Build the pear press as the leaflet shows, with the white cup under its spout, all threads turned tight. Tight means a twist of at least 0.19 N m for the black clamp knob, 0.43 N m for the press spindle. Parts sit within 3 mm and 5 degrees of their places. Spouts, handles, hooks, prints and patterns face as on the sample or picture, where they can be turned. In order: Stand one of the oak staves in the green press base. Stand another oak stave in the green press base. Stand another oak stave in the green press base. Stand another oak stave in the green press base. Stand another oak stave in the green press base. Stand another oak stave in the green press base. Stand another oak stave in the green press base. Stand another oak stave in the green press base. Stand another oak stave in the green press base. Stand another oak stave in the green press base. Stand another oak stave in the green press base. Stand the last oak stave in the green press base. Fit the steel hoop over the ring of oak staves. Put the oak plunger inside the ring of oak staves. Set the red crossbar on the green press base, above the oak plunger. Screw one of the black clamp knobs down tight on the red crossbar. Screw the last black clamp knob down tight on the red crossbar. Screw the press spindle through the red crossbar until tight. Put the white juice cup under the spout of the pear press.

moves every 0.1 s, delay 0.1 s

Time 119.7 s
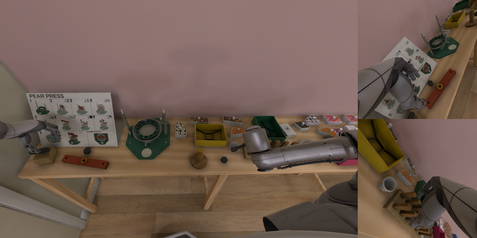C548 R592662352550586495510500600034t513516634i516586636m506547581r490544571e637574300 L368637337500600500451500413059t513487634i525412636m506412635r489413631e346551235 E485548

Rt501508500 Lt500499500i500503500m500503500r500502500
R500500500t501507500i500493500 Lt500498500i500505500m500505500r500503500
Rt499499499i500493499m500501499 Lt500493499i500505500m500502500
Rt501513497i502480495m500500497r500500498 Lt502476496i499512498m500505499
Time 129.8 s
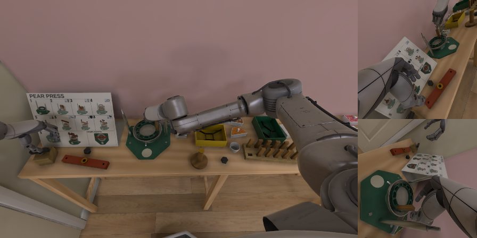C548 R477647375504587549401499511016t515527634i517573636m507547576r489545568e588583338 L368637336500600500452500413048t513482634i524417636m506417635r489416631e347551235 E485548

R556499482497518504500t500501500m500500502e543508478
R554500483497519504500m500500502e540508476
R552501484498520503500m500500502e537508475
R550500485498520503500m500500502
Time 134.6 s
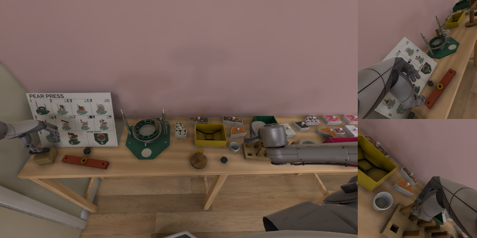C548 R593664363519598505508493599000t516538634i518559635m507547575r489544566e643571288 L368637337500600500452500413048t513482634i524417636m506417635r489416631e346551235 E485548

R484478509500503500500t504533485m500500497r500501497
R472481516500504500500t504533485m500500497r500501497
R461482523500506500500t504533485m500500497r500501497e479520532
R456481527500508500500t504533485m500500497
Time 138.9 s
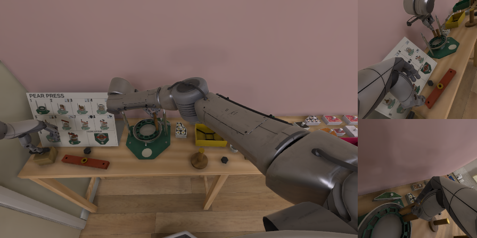C549 R469650390516598488585493552000t516538634i518559635m507549567r489547560e512577334 L369637336500600500452500413048t513482634i524417636m506417635r489416631e347550235 E485548

Rt503533485
Rt503533485
Rt503533485
R503499498t503533485
Rt503533485
Rt503533485
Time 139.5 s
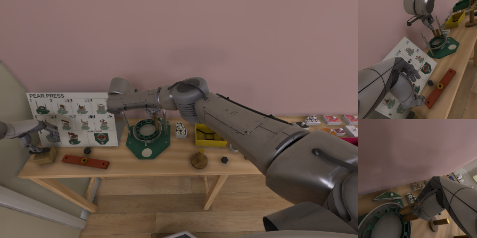C549 R470650390516598488585493552000t516538634i518559635m507549567r489547560e512577334 L369637336500600500452500413048t513482634i524417636m506417635r489416631e347550235 E485548

Rt503533485
Rt503533485
R502499498500501500500t503533485
R503501498501503500500t503533485
R503503498502504500500t502533485
R503504498501503500500t502533485
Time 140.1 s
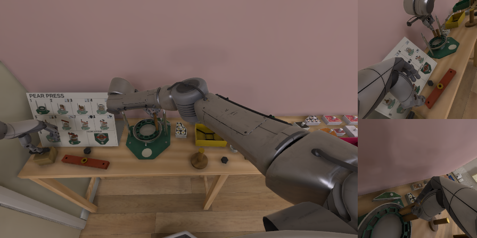C549 R470650390516598488586492550000t516538634i518559635m507549567r489547560e511578334 L369637336500600500452500413048t513482634i524417636m506417635r489416631e347550235 E485548

R502504498t502533485
R502505498t502533485
R502505498t502533485
R503504498t502533485
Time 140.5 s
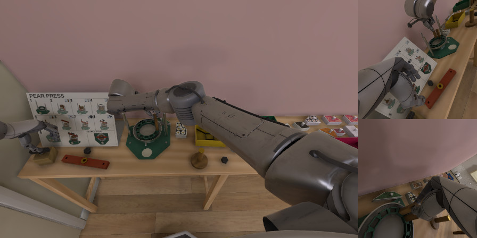C549 R470653390516598488587492548000t516538634i518559635m507549567r489547560e509579332 L369637336500600500452500413048t513482634i524417636m506417635r489416631e347550235 E485548

R502504498t502533485
R502505498t502533485
R502504498t502533484
Rt502533484
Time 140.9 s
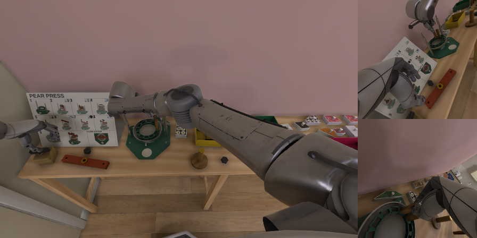C549 R470655390516598488587492548000t516538634i518559635m507549567r489547560e507581330 L369637336500600500452500413048t513482634i524417636m506417635r489416631e347550235 E485548

Rt502533485
Rt502533485
Rt502533485
Rt501521492i504479491
Rt500504499i501496499
Rt500499500i500501500
R503499498
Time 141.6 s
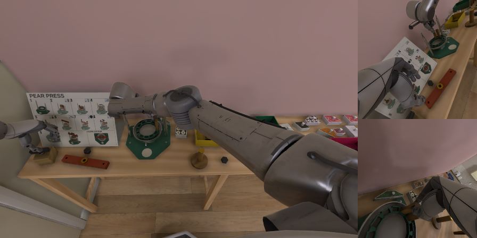C548 R470655390516598488587492548001t516537634i517560636m507549567r489547560e507581330 L369637336500600500452500413048t513482634i524417636m506417635r489416631e347550235 E485548

Rt500500499
Rt500499500i500500499
R503496497t499497500i499503500
R503489497t499493500i499510499m500500502r500498504
R503478498t499491500i499513500m500498508r500499505
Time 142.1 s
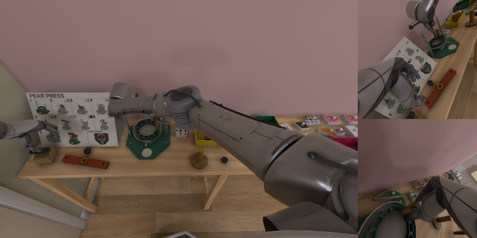C549 R470655390516598488587492548006t516534634i517563636m507549568r489547560e509580331 L369637336500600500452500413048t513482634i524417636m506417635r489416631e347550235 E485548

R502464498500498501500m500499505r500499506
R505452498501495502500t500497500m500499507r500499506e524463524
R512446497501494502500i500501500m500500506r500499505e529446527
R523448496500493501500t500501500r500498504e536442524
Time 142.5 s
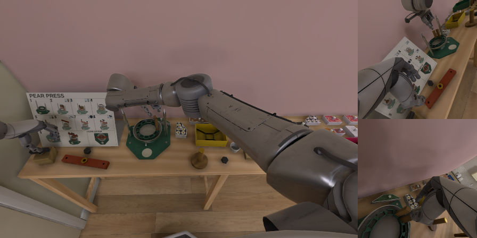C549 R471640390514599491585492552019t515526634i516575635m507547576r489545568e520566341 L369637336500600500452500413048t513482634i524417636m506417635r489416631e347550235 E485548

R538459494499492501500r500499502e547455522
R551473493499491501500m499500501e560470518
R559487492500491501500e565482513
R562495492500490501500m500500501e567488507
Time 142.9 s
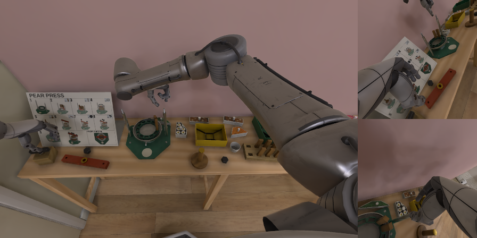C549 R486625388514599493578493562018t515527634i516575635m507547579r489543571e545550349 L369636336500600500452500413048t513482634i524417636m506417635r489416631e347550235 E485548

R563500491500490501500e566490502
R562500492500489501500
R561500491500489502500
R561502490500488502500
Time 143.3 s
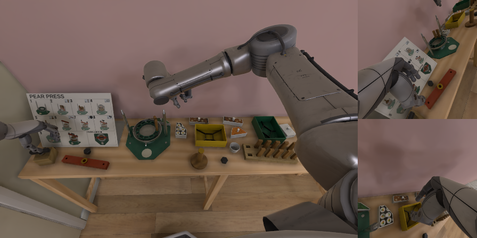C549 R510626385513599497568494573018t515527634i517575635m507547580r489543571e572548348 L368637336500600500452500413048t513482634i524417636m506417635r489416631e347551235 E485548

R560504488500488502500e565494482
R559508486500488502500e560494478
R559511484501488502500e560497473
R557513482501488502500e558499469
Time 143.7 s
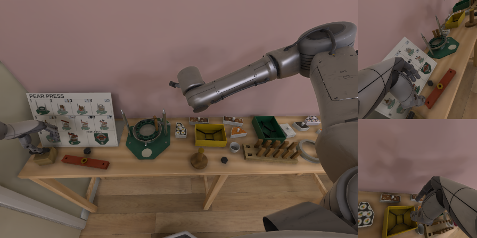C549 R534628380510599499554495584018t515527634i517575635m507547580r489543571e599544339 L368637336500600500452500413048t513482634i524417636m506417635r489416631e347551235 E485548

R556517479501488502500e554499466
R554520477501488502500e550501463
R552522476501488502500
R551524475501489502500
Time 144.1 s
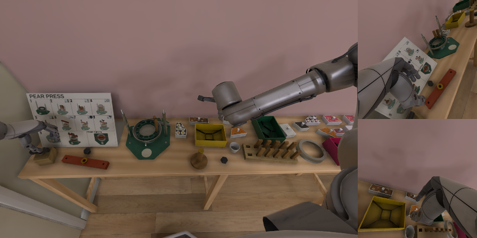C548 R553634374508600502541495591018t515527634i517575635m507547580r489543571e616544328 L368637336500600500452500413048t513482634i524417636m506417635r489416631e346551235 E485548

R550523475501489502500
R550524475501490502500
R550524476501490502500
R551524476501491502500
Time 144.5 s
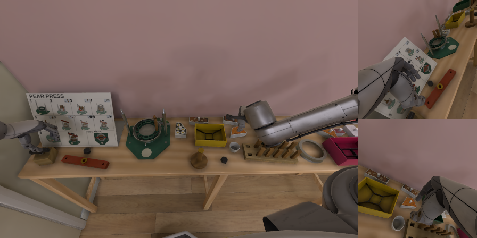C548 R573644364505600505526494596018t515527634i517575635m507547580r489543571e632544310 L368637336500600500452500413048t513482634i524417636m506417635r489416631e346551235 E485548

R550523475501491502500
R548523476501493502500
R544522478500494502500e510494478
R536520482500495501500e505497488
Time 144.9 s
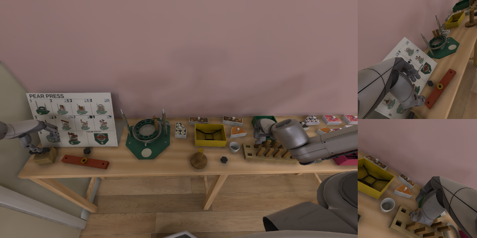C548 R595655353502600507513493599018t515527634i517575635m507547580r489543571e642541293 L368637337500600500452500413048t513482634i524417636m506417635r489416631e346551236 E485548

R521516489
R509512495500498500500
R502506499
R501502500
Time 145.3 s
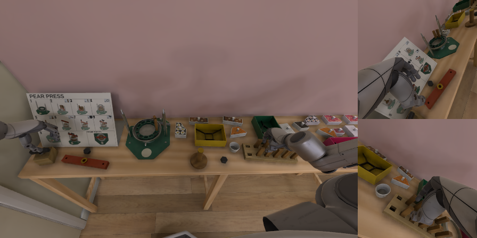C548 R603661350501600506509494599018t515527634i517575635m507547580r489543571e643542292 L368637337500600500452500413048t513482634i524417636m506417635r489416631e346551236 E485548

hold
hold
hold
R499499499
R499501499t500502500i499498500
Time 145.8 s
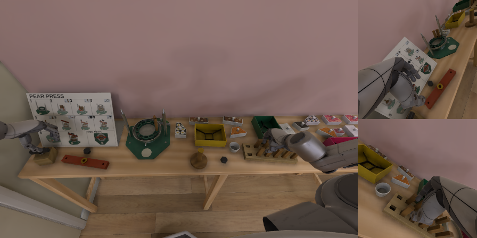C548 R604662350501600506509494599018t515527634i517575635m507547580r489543571e643542292 L368637337500600500452500413048t513482634i524417636m506417635r489416631e346551236 E485548

R499504499501501501500t501504500i500495500
R499507499
R499511499t500503500i500495500
R500513499t500503500i500495500
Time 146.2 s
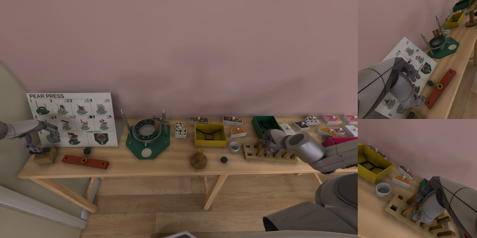C548 R603664350500600507510493599012t515531634i517571635m507547580r489543571e642545293 L368637337500600500452500413048t513482634i524417636m506417635r489416631e346551236 E485548

R500511499i500495500
R500507499t501503501i501495500
Ri501495500
Rt501504500i501495500
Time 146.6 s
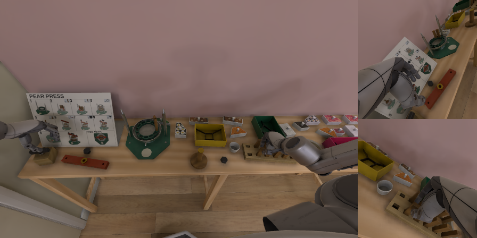C548 R603668350500600507510493599006t516534634i517565636m507547580r489543571e642548294 L368637337500600500452500413048t513482634i524417636m506417635r489416631e346551235 E485548

Rt501506500i500495500
Ri500495500
Rt501509497i502490496m500500499
R501497499t502522491i504477489m500500497r500500497
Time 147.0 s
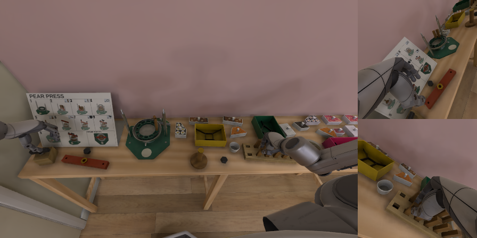C548 R603668350500600507510493599002t516537635i517562637m507547580r489543571e642548295 L368637337500600500452500413048t513482634i524417636m506417635r489416631e346551236 E485548

R501492499t504533484i507467482m500500496
R499485499t504534484i504468482r500500497
R497479500500501500500t504533485i503467482m500500497r500500497
R491477504t504533484i506468482m500500497r500500497
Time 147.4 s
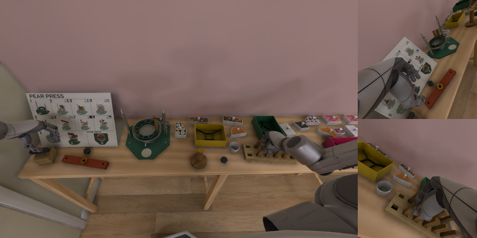C548 R603665350500600507510493599000t517538634i519559635m507547576r489544568e642546293 L368637337500600500452500413048t513482634i524417636m506417635r489416631e346551235 E485548

R479478510500501500500t504534484m500500497r500500497
R466478516500502500500t504533484m500500497r500501497
R457478521t504533484m500500497r500501497e488502524
R454477523501503499500t504533484m500500497r500501497
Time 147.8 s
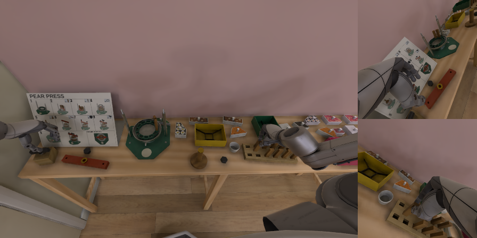C548 R593655355500600507513493599000t517538634i517559635m507547572r489544563e640543297 L368637337500600500452500412048t513482634i524417636m506417635r489416631e346551236 E485548

R452477523501503499500t504533484m500500497r500501498
R452477522500504500500t504533484m500501497
R452476523500504500500t504533485r500502499
R452476523500504500500t504533485e471503538
